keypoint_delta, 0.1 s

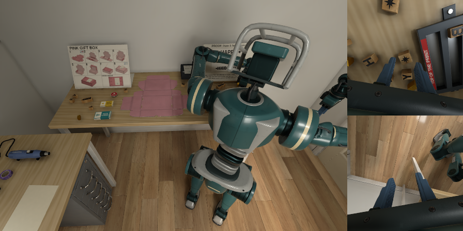R 767 654 633, 0 100 1, -85 0 -52, 42. L 452 744 927, 0 100 0, -49 0 -87, 39. Base. Camera 801, -1 72 69, 100 1 0

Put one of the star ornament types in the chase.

R500500500 L500502500521500493479500507
